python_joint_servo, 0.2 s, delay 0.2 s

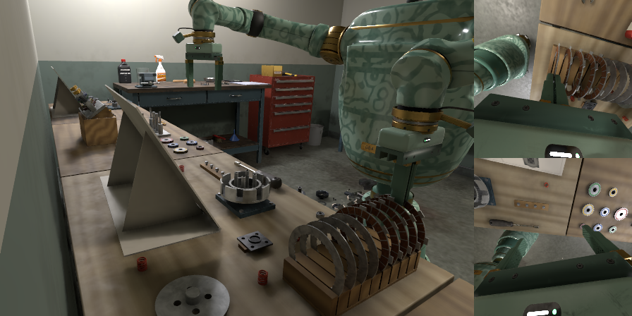R joints 124 58 -113 92 -112 109 -25, 501 -367 261, 0 0 -100, 36 -93 1, 110. L joints 106 56 -112 118 114 -89 -2, 421 258 122, 0 0 -100, 100 2 0, 2. Torso joints 330. Base. Camera 907 526 342, -49 -82 -31, -86 51 2
right.servo_j([2.164, 1.011, -1.969, 1.608, -1.948, 1.904, -0.430])
right.gripper.move(0.110)
left.servo_j([1.847, 0.983, -1.952, 2.056, 1.983, -1.558, -0.030])
left.gripper.move(0.002)
torso.move(0.330)
base.move(0.000, 0.000, 0.000)

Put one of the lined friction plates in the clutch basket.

right.servo_j([2.164, 1.011, -1.969, 1.609, -1.948, 1.904, -0.429])
left.servo_j([1.938, 0.828, -1.918, 2.065, 2.118, -1.611, 0.128])
left.gripper.move(0.000)
